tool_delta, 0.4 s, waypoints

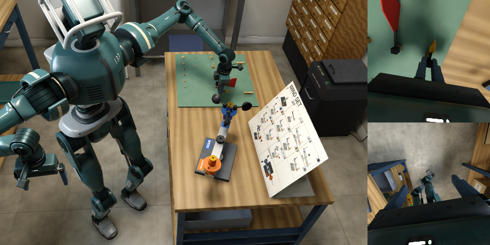R -406 917 561, 0 100 -1, -98 -1 -19, 110. L 228 1115 1250, -4 100 -1, 7 -1 -100, 13. Base. Camera 1182, 3 74 67, 100 -4 0

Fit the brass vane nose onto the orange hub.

R500500500 L478589386499501479487 B500500500
